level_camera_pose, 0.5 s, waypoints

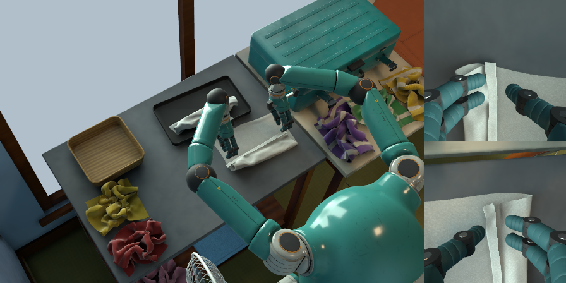R 293 1627 1077, 20 95 -25, 48 -32 -82, 22, tips 0 -20 146, 12 19 146, -12 19 146. L 90 1626 960, 17 94 -29, -48 34 81, 22, tips 0 20 145, 12 -19 146, -12 -19 147. Base. Camera 2466, 2 85 52, 100 -2 0
R573907519520595475548468418022t500500500i500500500m500500500 L523906490517594471452534581022t500500500i500500500m500500500 B500500500

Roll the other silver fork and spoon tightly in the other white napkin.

R568904529513599490551485415022t500499500i500501500m500501500 L518904499507599487449515585022t500500501
